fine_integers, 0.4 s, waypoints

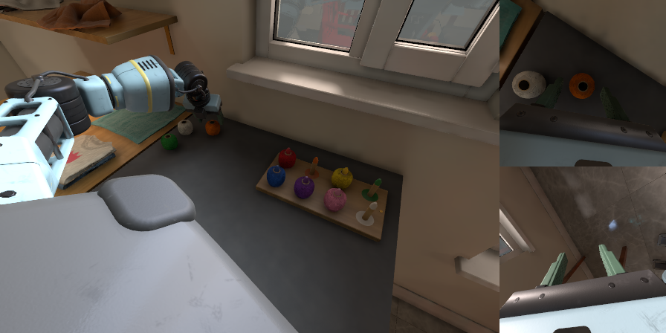R 312 -376 655, 48 0 -87, -87 1 -48, 60. L 556 639 813, 36 23 -90, 56 -83 1, 70. Base. Head 46 46. Camera 186 58 1264, 49 50 -72, 72 -70 0
31190,-37633,65495,-19251,19453,-4931,6044,55572,63947,81303,-28239,-8785,-6394,7036,0,0,0,7994,7985

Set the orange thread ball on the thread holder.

31191,-37635,65493,-19250,19452,-4930,6044,56233,64368,78363,-28149,-8725,-6420,6736,-1,8,-1,7989,7987
